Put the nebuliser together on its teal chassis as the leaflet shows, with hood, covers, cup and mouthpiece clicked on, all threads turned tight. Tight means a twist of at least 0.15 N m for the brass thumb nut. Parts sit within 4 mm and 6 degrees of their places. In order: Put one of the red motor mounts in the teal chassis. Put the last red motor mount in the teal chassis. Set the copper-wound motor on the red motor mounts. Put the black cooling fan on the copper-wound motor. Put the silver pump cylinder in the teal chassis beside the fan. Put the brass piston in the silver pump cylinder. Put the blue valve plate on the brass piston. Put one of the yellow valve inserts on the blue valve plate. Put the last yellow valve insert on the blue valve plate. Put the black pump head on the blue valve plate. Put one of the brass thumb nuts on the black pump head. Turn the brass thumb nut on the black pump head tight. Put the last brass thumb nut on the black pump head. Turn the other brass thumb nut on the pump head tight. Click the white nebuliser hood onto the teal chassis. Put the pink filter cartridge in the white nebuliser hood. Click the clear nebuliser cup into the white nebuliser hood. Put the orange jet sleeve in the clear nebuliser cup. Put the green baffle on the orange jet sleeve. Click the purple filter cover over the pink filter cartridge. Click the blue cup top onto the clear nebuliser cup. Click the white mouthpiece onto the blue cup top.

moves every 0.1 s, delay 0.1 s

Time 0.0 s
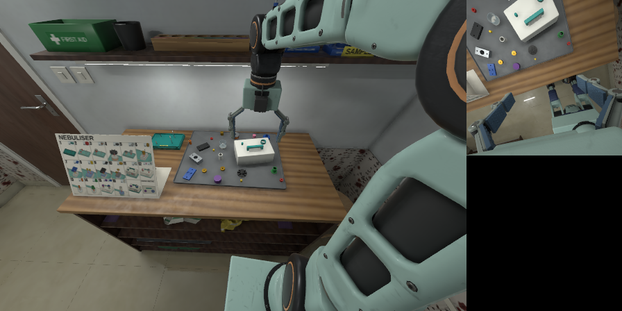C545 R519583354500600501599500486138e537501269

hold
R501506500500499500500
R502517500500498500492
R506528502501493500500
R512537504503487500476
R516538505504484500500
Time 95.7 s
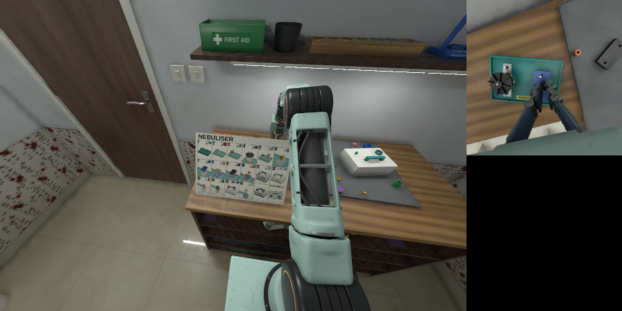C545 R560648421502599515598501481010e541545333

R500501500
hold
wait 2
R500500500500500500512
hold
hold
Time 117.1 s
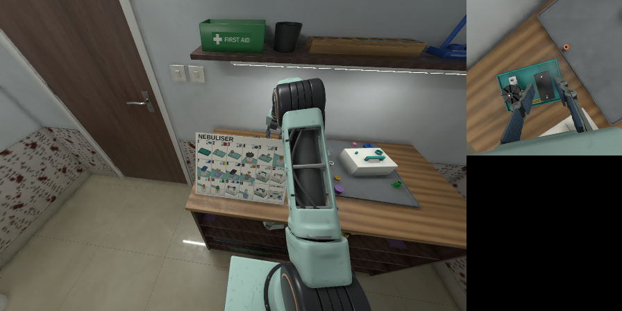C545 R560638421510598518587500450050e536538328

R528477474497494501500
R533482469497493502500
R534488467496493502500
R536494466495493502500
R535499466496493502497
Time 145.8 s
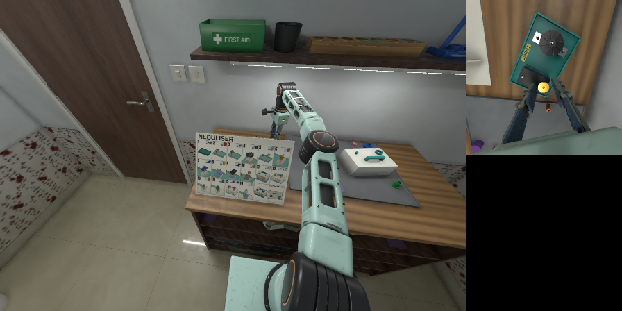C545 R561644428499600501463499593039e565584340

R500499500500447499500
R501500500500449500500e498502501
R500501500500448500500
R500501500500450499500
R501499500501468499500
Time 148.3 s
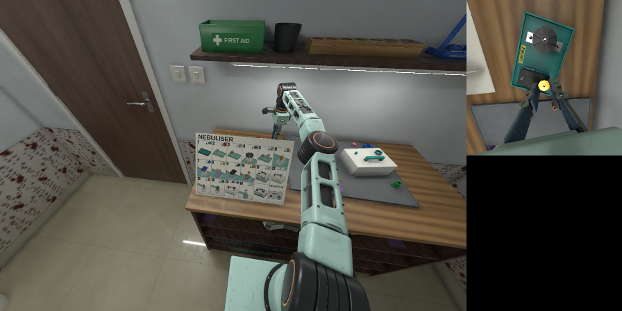C545 R562644427500600501518499598025e565585340

R496500502501551502500e500501501
R496500502501551502500e502500500
R496500503501551502500
R496500503501550501500
R496499503501551501500
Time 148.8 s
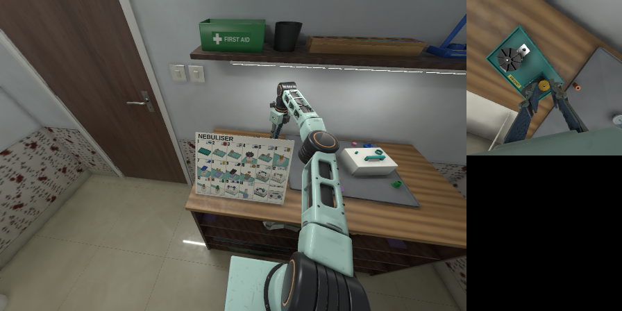C545 R562644427500600501586499550025e566584340

R496499503501551501500e500502499
R496499503501551501500e499504500
R497499503501551501500
R497499503501552501500
R497499503501551501500
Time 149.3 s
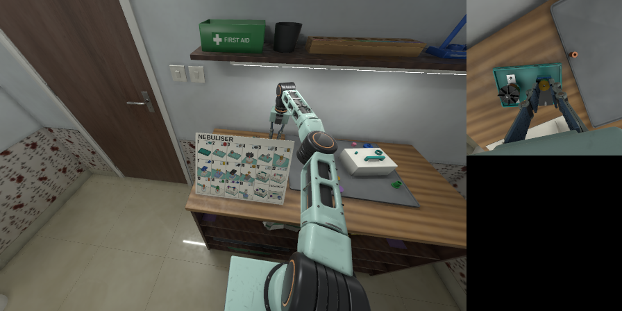C545 R562644427501600500586499449025e564585340

R497499503502551501500
R497499503502551501500e504503498
R498499503501551501500
R498499502501550502500
R498499502501550501500
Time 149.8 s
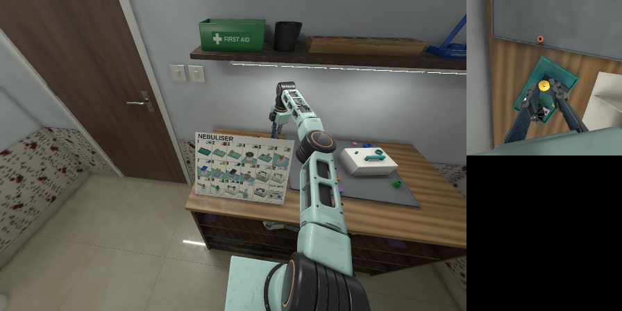C545 R562644427501600500507500400025e564584340

R498499502501552501500e502502499
R498499502501548500500
R498499502501531500500
R497499502501511500500
hold
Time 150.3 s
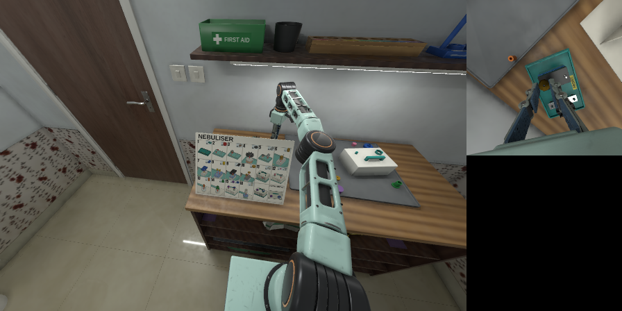C545 R562644427500600500436500423025e564585340

hold
R498499501501500501514
hold
hold
hold
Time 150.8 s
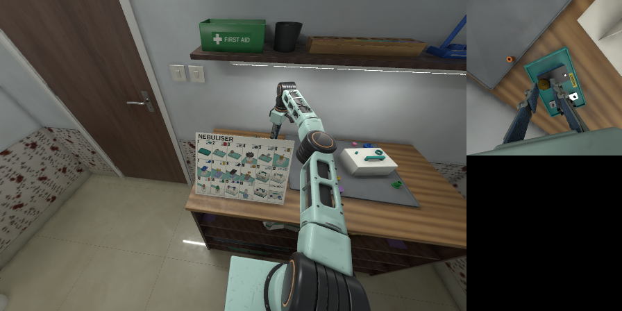C545 R561644428500600501436500423039e564585340

hold
R500501500
R500502500499497499500
R500501500499480499500
R500500501500461500500
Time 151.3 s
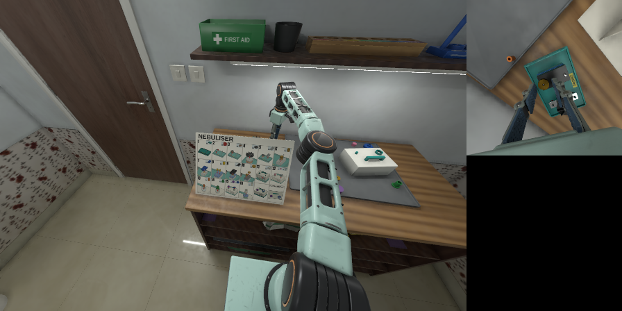C545 R562644428500600500440500420039e563584340

R501500500501451500500
R500500500500449500500e502502498
R500500500500449499500
R499500500500449500500
R500500500500450500500
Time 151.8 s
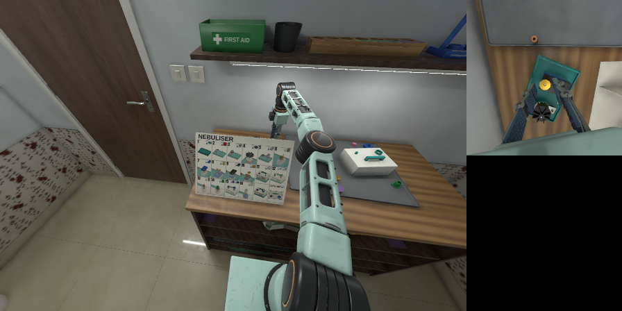C545 R561644428500600501528501404039e564584340

R500500500500449500500e499502501
R500500500500450499500
R500500500500449499500
R501500500500449500500
R501500500500449500500
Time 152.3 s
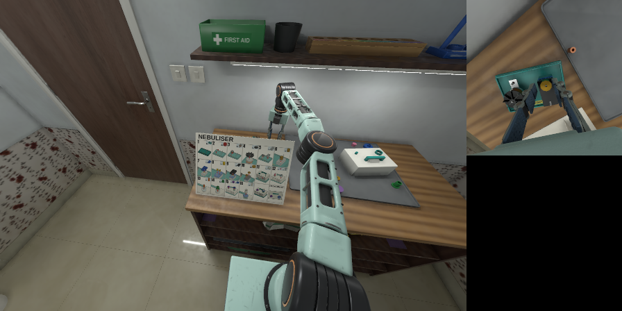C545 R562644428500600501595500469039e564584340

R500500500500449500500e499502501
R500500500500449499500
R499500500500449499500
R500500500500450500500
R500500500500449500500e500502499
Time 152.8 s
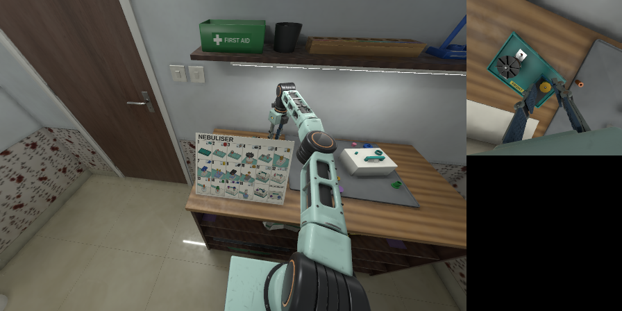C545 R561645428500600501579500561039e564584340

R500500500500449500500
R500500500500448500500
R500499500501450499500
R500500500501449499500
R500500500500449500500e498502501
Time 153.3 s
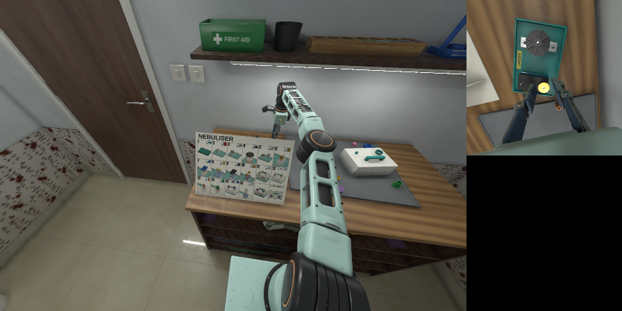C545 R561644428500600501493499600039e565583340

R500500500500450500500
R500501500500449499500
R501500500500449499500
R500500500500450500500e497501502
R499500500500449500500
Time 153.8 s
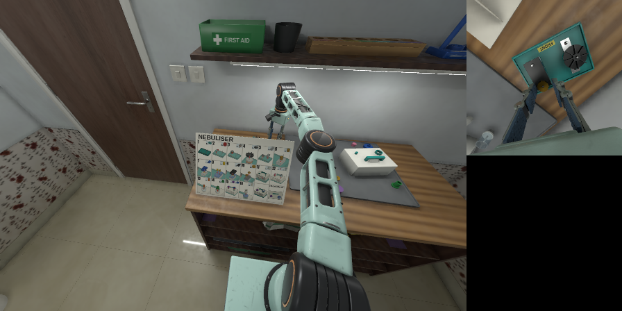C545 R562645428500600500414500551039e563584340

R499500500500454499461
R500499499501472499500
R500500499501493500500
R499500500500516501500
R497500501499537501500
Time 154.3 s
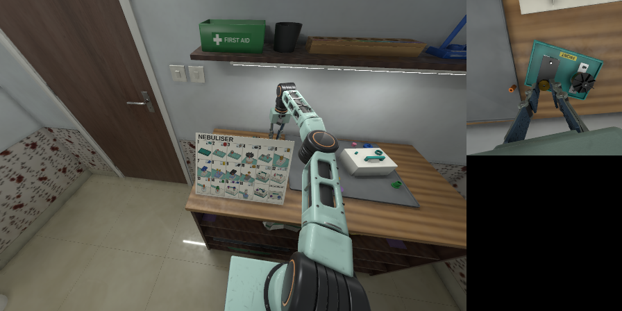C545 R562645428500600501400500503026e565584340

R497500501499548501500
R497500501500551501500
R497500501501552501500
R497500501501552501500e503503500
R497500501500551501500
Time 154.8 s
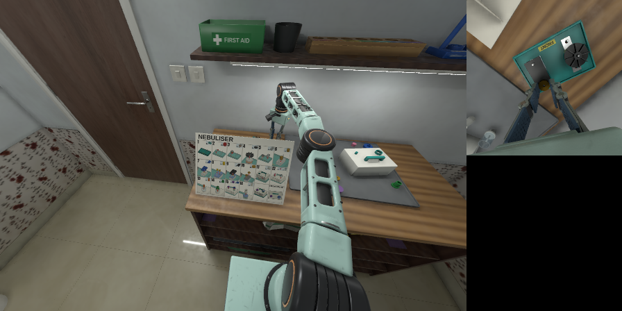C545 R562645428501600500441500581026e564583340

R496500501501552501500
R496500501501552501500
R496500502501553502500
R496500502501552501500e500502501
R496500502501552501500e501503501
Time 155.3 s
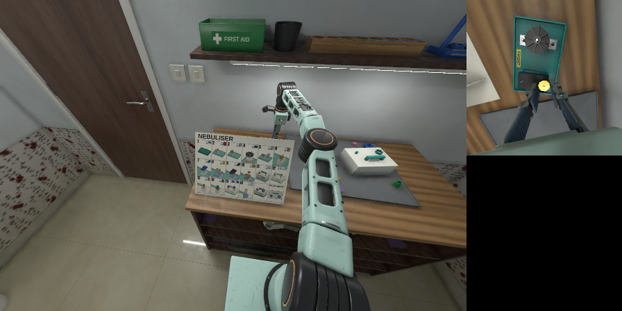C545 R562644427500600500534500594026e564583340

R496499502501552501500e502502499
R496499502501552501500
R497499503501551501500
R497499503501552501500
R497499503501551501500
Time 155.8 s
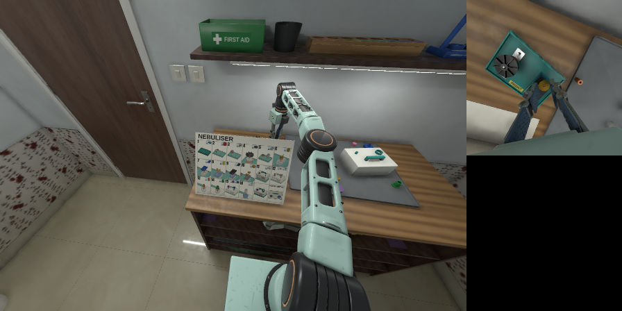C545 R562644427501600500597500525026e564583340

R497499503501552501500e502502498
R497499503502552501500
R497499503501552500500
R498499503501553501500
R498499503501552501500
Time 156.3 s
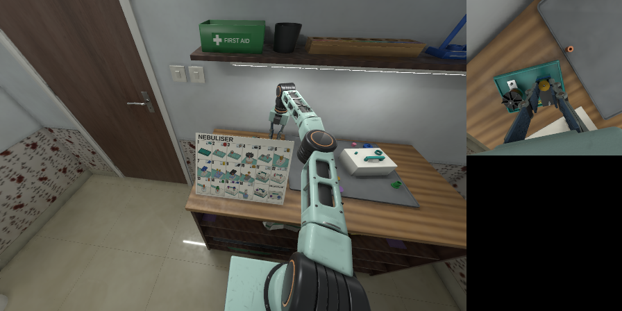C545 R562645427501600500575499434026e564583340

R498499502501552500500e500502500
R498499502501551500500
R498499502501533501500
R498500502501513501500
hold
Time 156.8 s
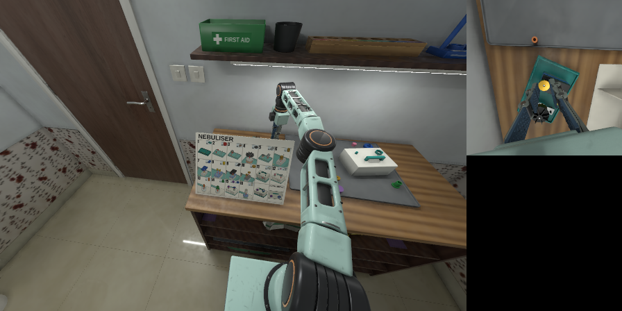C545 R562644427500600500509500400025e564583340

hold
R499500502501515500500
R499500502501527500500
R499500502500521500500
hold
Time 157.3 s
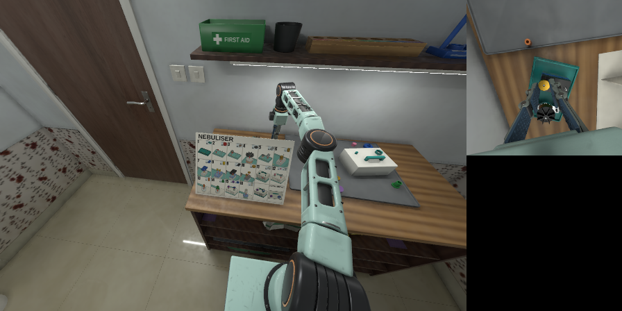C545 R562644428500600500486500401025e563583340

hold
R499500502501502500514
hold
R500500501
hold
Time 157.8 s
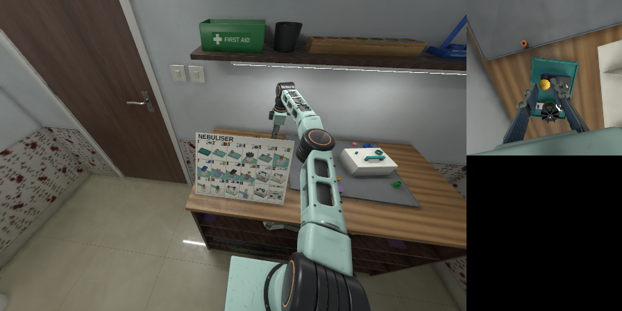C545 R561644428501600500483500401039e563583340

R500500500500498501500
R500500500500480500500
R500500500500461500500e501502499
R500500500500453500500
R500500500500451500500
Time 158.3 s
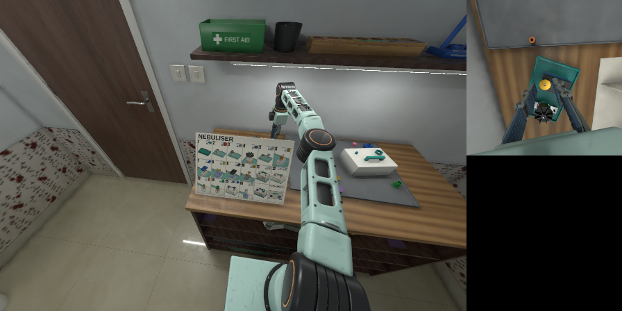C545 R561644428500600501521501402039e564583340

R500500500500450500500
R500498499500454499500e502501500
R501489499500472500500
R504481497500491500500
R515482489500497500500
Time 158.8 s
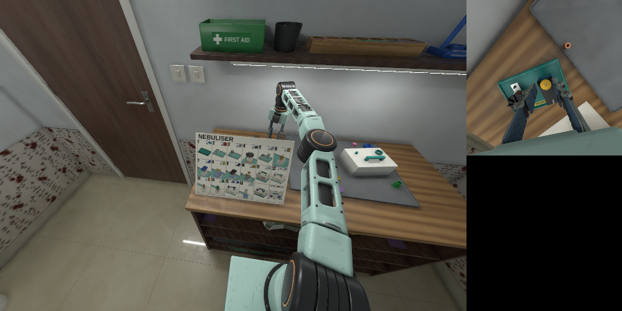C545 R562641427500600501581501441039e565581340

R527488480500497500503
R538494473500496500500
R542497469500496501504e552503473
R543499468499495501500
R543500469499495501500
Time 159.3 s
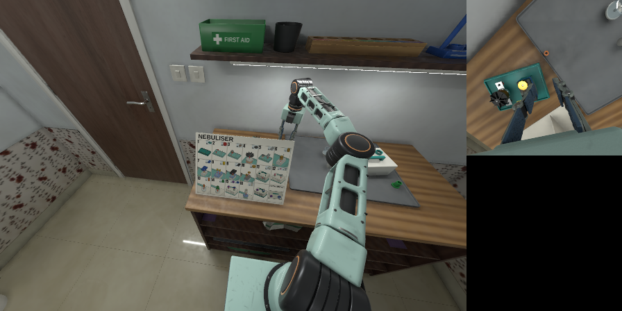C545 R579636415500600502585500447044e591580326

R543501469500495500500e537502469
R543503468499495500503e532504470
R543504468499495501500e529504470
R542504469499496501500e526504469
R543505469500496500500e524505470
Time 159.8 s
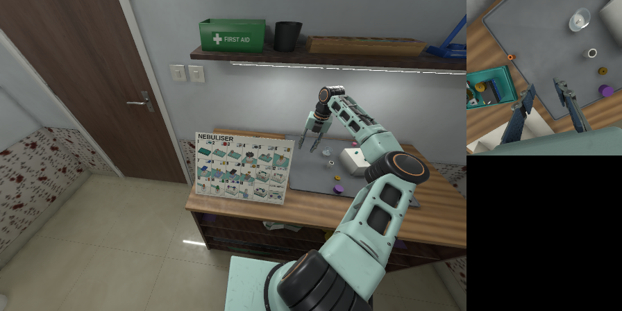C545 R603638397500600501590501456047e609582307

R541507470500495500500e521504470
R541509470499495500500e518504469
R542510469499495500500e516507471
R541513470499495500500
R538515472500496499500
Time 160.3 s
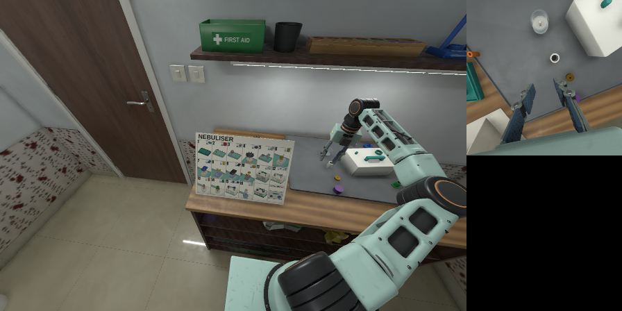C545 R626642379500600501594501465047e619585290

R527517480500497499500
R517517488500498500500e505511490
R508511495
hold
hold
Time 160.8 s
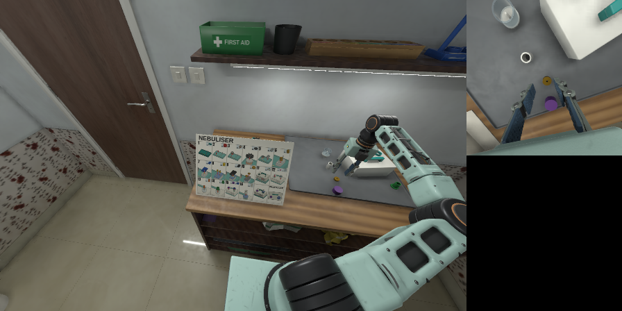C545 R637652371500600501595501469047e621591284

hold
hold
hold
Re500491501
Re500478500
Re498466499
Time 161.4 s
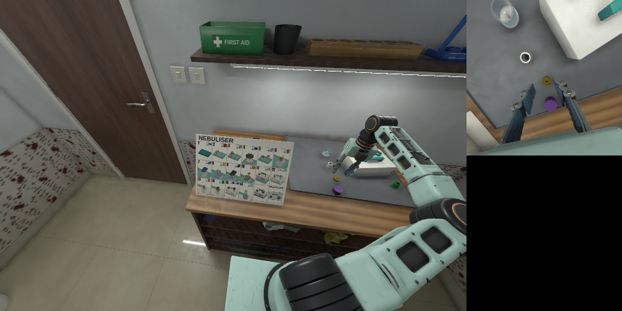C545 R637652371500600501595500468047e621586284

R500500499e496463501
Re494467503
R500499500500500500500e492468506
Re490469508
R500500500e488469509
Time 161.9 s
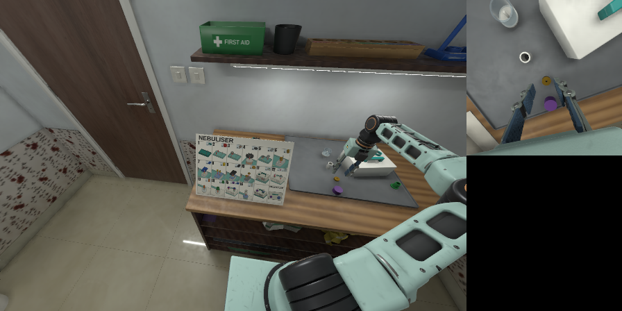C545 R637652371500600501595500468047e618568286

R500500499e486470510
R500500499e485473511
Re484476512
Re484479513
Re482480515
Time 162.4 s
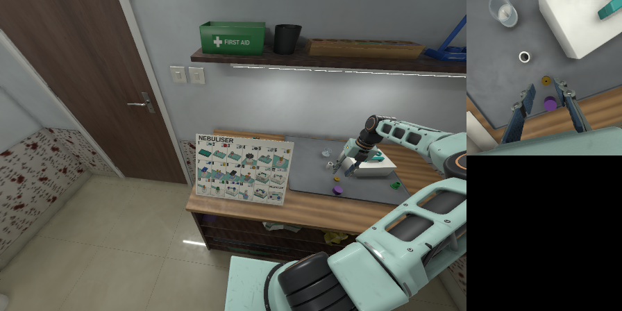C545 R637652371500600501595500468047e611555291

Re485485513
R501500500
R501500499
R501500499499500500500
hold
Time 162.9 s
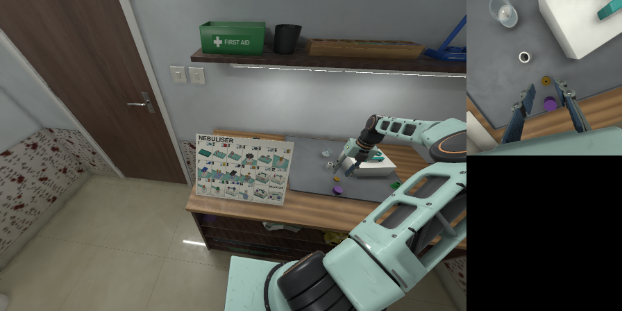C545 R637652371500600502595500469047e605549296

hold
R500506498
R501514497499500500500
R502519497
R501519500
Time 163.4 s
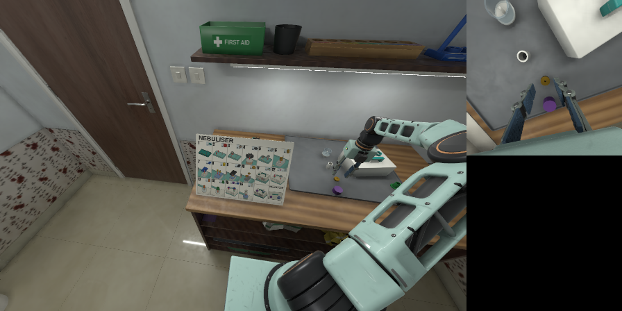C545 R637656370500600500595500469047e606552297

R499517500
R499512500
R500508500
R500505500
R500503500
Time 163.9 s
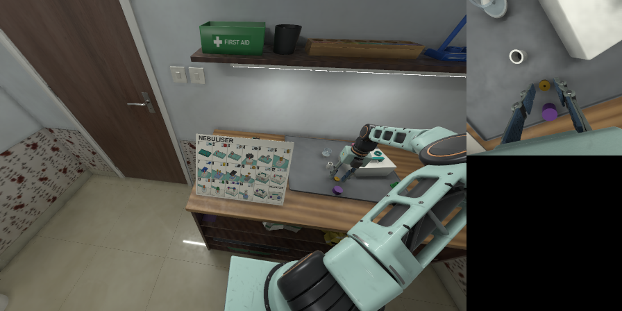C545 R637662370500600500595500469047e607554298

hold
hold
R500500500500500500460
R500499500500500500460
R500500500500500500460
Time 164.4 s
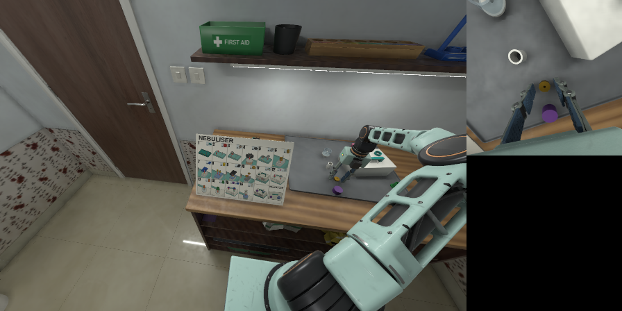C545 R637663370500600500595500469043e607555298

R500500500500500500462
hold
hold
hold
hold
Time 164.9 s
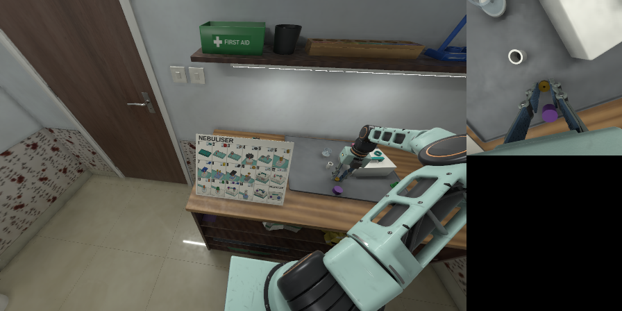C545 R637663370500600500595500469025e607555298

R499490501
R497479502500498500500
R488473506500493500500
R478474512500489500500
R471478516499485500500
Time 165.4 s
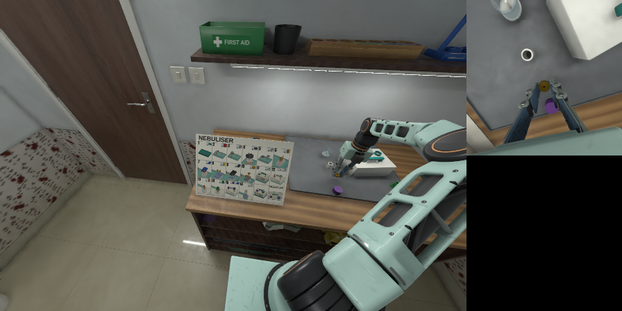C545 R632653373500600500598500478025e604549298

R467481518500483500500
R466485518500482500500e491494507
R466487518500482500500
R466490518500482501500
R467490518500483501500
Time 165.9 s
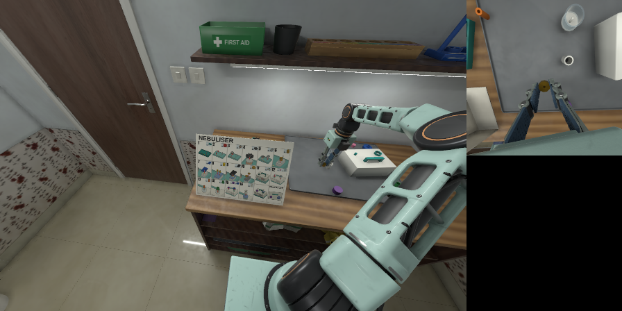C545 R613645383501600500599499512025e598545303

R467491519500483501500
R467492518500482500500
R466493518500482500500
R466493518500483500500e490504513
R466494518500483500500e491506514
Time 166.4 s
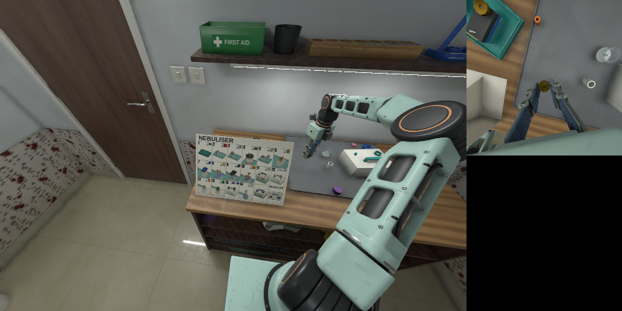C545 R595640394500600500590500544025e592546310

R465495519501482501500
R467495518501482500500
R466496518500482500500
R465497518500482500500
R466498518500483500500
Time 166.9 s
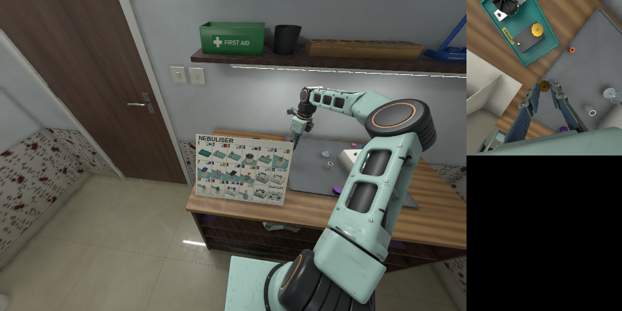C545 R576638404500600500569500572025e584549319

R466497518500482500500
R466499518500482500500
R467501518501482500500
R468503517501483500500e483516517
R477508512500488500500e487516514
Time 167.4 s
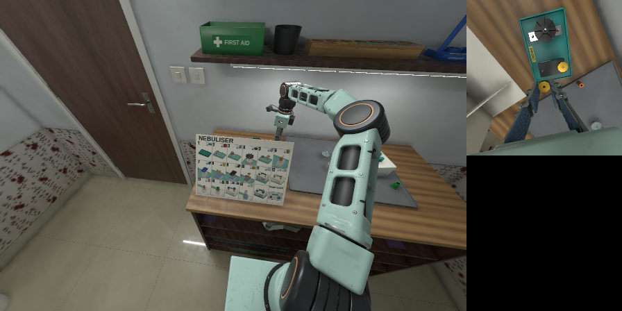C545 R558638414500600500541500591025e573556329

R486513508500493501500
R494509503501497501500
hold
hold
hold
